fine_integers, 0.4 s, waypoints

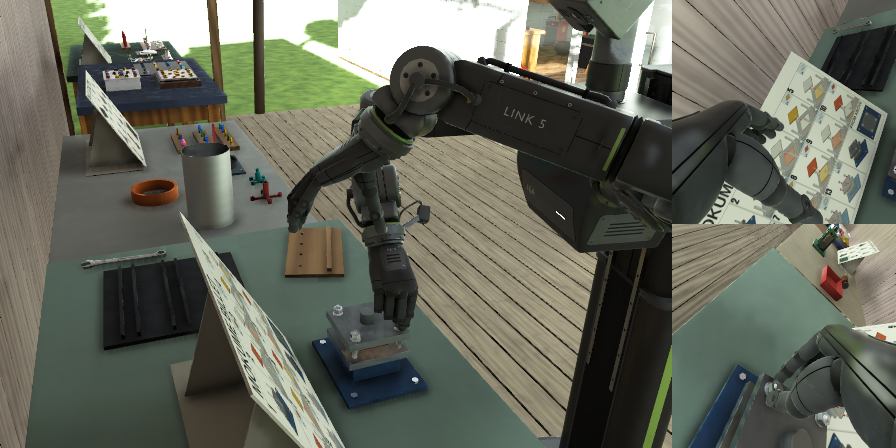R 433 182 101, 0 0 -100, -9 100 0, 3, tips 12 28 105, 14 50 106, 5 38 63, -8 34 56, -18 34 50. L 539 272 312, 0 0 -100, -94 34 0, 81, tips 13 10 103, 18 -89 104, 3 -90 105, -11 -90 102, -24 -88 86. Base. Camera 641 927 619, -13 -90 -42, -99 15 0
43269,18240,10082,-1418,31357,-50,309,1172,2816,10458,1352,4971,10582,549,3800,6347,-805,3428,5641,-1767,3357,5026,53862,27206,31213,-18019,25724,0,8060,1263,1034,10330,1773,-8905,10425,338,-8955,10524,-1054,-9011,10210,-2366,-8789,8573,0,0,0

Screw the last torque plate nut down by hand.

43254,18234,10092,-1411,31355,-56,960,883,2429,10461,1732,5346,10582,549,3751,6298,-807,3430,5561,-1729,3361,4948,53836,27199,31231,-18016,25721,3,8060,1263,1034,10330,1774,-8905,10425,338,-8955,10524,-1054,-9011,10210,-2367,-8788,8573,-11,14,-5
